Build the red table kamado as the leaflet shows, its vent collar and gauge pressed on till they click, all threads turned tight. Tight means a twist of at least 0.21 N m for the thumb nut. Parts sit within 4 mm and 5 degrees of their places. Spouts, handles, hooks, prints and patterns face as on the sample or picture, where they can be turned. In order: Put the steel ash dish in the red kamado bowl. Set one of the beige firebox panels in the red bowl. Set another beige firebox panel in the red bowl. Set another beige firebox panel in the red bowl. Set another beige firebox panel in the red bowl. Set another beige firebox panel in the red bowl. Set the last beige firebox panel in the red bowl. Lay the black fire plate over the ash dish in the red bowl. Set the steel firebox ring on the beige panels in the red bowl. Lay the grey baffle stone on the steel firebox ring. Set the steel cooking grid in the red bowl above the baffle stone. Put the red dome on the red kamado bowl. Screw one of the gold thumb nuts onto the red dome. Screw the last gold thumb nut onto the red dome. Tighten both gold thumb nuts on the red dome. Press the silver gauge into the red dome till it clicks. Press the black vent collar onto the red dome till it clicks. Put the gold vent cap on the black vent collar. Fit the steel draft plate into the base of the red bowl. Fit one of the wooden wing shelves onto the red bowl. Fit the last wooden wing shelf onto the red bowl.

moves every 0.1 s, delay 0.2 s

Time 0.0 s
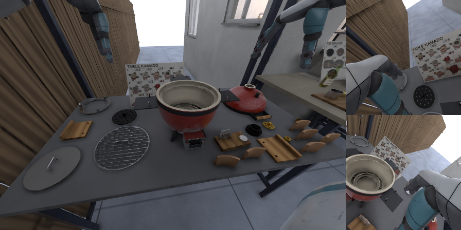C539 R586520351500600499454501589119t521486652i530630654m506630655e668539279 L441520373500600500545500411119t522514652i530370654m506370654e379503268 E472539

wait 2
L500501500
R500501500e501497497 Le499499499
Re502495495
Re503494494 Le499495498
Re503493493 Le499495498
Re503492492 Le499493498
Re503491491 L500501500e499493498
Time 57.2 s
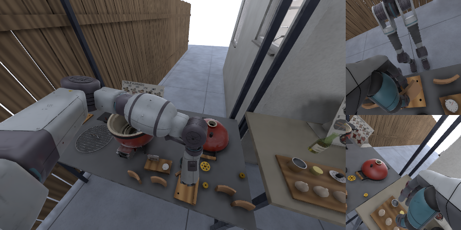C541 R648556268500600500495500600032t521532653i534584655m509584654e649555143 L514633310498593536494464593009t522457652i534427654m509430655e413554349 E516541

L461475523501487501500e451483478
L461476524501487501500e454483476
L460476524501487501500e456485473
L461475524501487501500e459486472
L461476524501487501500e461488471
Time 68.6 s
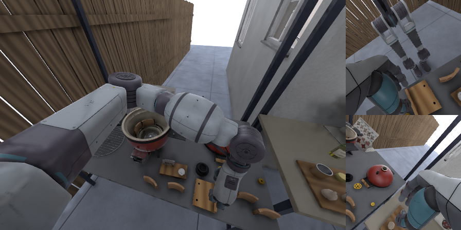C541 R648556268500600500495500600032t521532653i534584655m509584654e650555143 L545627291510595531528468590031t521468653i534416654m509416654e457553353 E516541

B500535500
B501533501
B501530501
B500526500
B500522500
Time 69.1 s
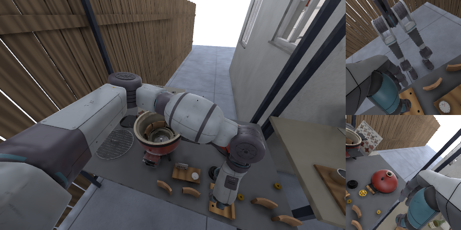C541 R648556268500600500495500600032t521532653i534584655m509584654e650555144 L545627291510595531528468590031t521468653i534416654m509416654e457553353 E516541

B500518501
B500514501
B500509500
B501504500
hold
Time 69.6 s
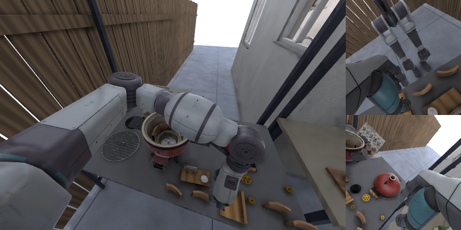C541 R648556268500600500495500600032t521532653i534584655m509584654e650555143 L545627291510595531528468590031t521468653i534416654m509416654e457553353 E516541

hold
hold
hold
hold
hold
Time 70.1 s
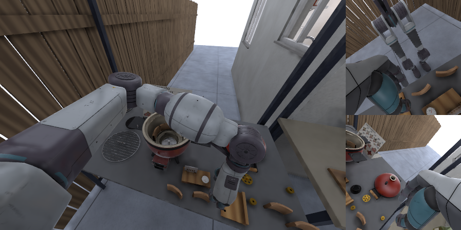C541 R648557268500600500495500600032t521532653i534584655m509584654e649555143 L545627291510595531528468590031t521468653i534416654m509416654e456553353 E516541

hold
hold
hold
R498505501500496500500 L500508500
R497510502499492500500 L499517500
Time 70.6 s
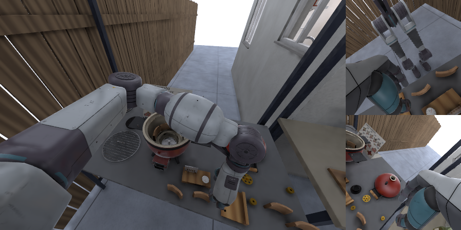C541 R648556268500600500495500600032t521532653i534584655m509584654e650555143 L545627291510595531528468590031t521468653i534416654m509416654e457553353 E516541

R497514503498489500500 L499528501
R496516503498487500500 L499536501
R495519503498484499500 L499540500e501521496
R494521503498482499500 L499538500e502518496
R494522503498481500500 L499529501
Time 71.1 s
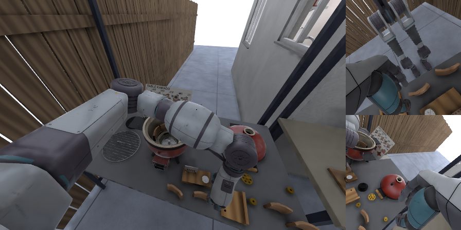C541 R646562269500600498480502598032t521532653i534584655m509584654e650555144 L545638291510595531528468590031t521468653i534416654m509416654e456560352 E516541

R494523504498481500500 L499519500
R493523504498481499500 L500509500
R493524504498481498500
R493523503498482499500
R494523503498482499500
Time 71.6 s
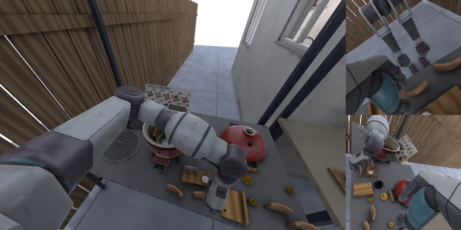C541 R643574271503600495447506585032t521532653i534584655m509584654e652553148 L544652292510595531528468590031t521468653i534416654m509416654e457567350 E516541

R494523504498481498500e507489511
R493523504499481498500
R492523504499481498500
R493523503499481498500
R494522503498481498500
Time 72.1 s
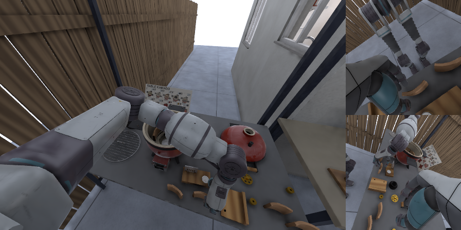C541 R640587273508599494421510561032t521532653i534584655m509584654e656549154 L544652292510595531528468590031t521468653i534416654m509416654e457567350 E516541

R494522503499481498500
R493523504499481498500
R493523504499482498500
R493522503499482498500
R493523503500481498500
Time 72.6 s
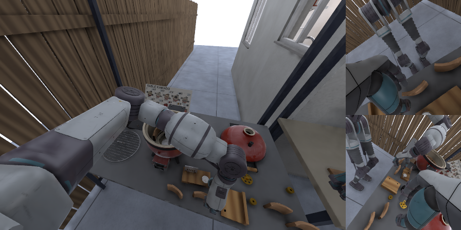C541 R636599274514599496405515529032t521532653i534584655m509584654e660545163 L544652292510595531528468590031t521468653i534416654m509416654e457567350 E516541

R493523503500481497500
R493523503500481497500
R493522502500481498500
R493523502500481498500
R493523503501481498500
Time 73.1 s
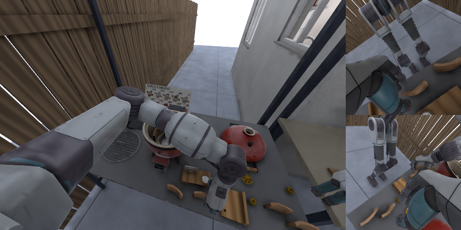C541 R633612276519598501402519494032t521532653i534584655m509584654e663541174 L544652292510595531528468590031t521468653i534416654m509416654e457567350 E516541

R493523503501481498500
R494522502501482498500
R494522502501482498500e503492521
R494522503501481497500
R494522503501481497500
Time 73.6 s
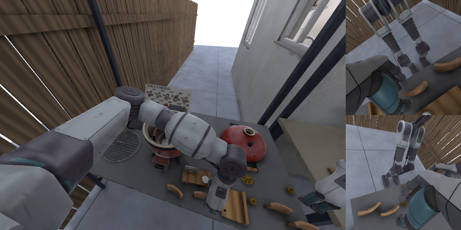C541 R629624278520597509411523460032t521532653i534584655m509584654e665538184 L544652292510595531528468590031t521468653i534416654m509416654e457567350 E516541

R493523502501481498500
R493523502502481499500e501492522
R494523502502481499500
R495522502502481498500
R494522502502482498500 L500499501
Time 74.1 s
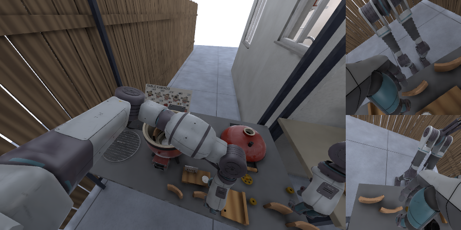C541 R626637280519596519432527432032t521532653i534584655m509584654e666533196 L544652291510595531528468590031t521468653i534416654m509416654e456567350 E516541

R494522502502482499500
R495519503502484499500e498492523
R496516502501487499500
R497512502501489499500
R498512500501491500500
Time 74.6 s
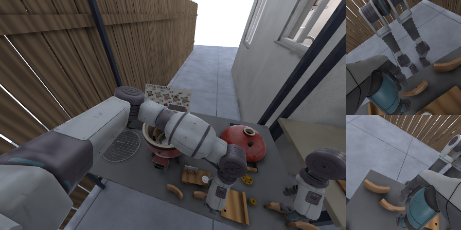C541 R623649281513595528459531414032t521532653i534584655m509584654e666531208 L544652292510595531528468590031t521468653i534416654m509416654e456567350 E516541

R499506500501495500500
hold
R500500500500500500500
hold
L499501500
